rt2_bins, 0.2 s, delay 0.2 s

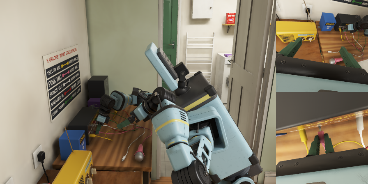R 635 -117 56, 35 2 -94, 1 -100 -2, 15. L 400 274 310, 73 -34 -59, -36 -93 9, 110. Base. Camera 279 1220 725, 7 -95 -29, -100 -7 -1

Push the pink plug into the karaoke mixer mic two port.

0 135 128 127 128 128 128 255 128 128 128 128 128 128 0 128 128 128
